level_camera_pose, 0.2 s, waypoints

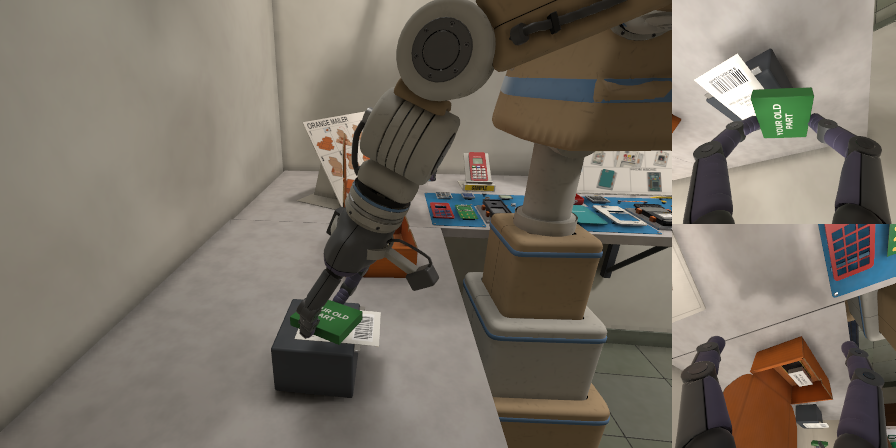R 201 265 1040, -22 95 -20, 82 7 -57, 126, tips 0 -74 146, 0 74 147. L -16 270 382, -34 92 20, -53 -1 -85, 51, tips 0 34 146, 0 -34 146. Base. Camera 412, 0 38 93, 100 1 0
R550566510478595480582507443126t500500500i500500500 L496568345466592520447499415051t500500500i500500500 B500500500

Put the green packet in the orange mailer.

Ri500499500 L501569357469592524438500421037t500494499i500509498 B499501500
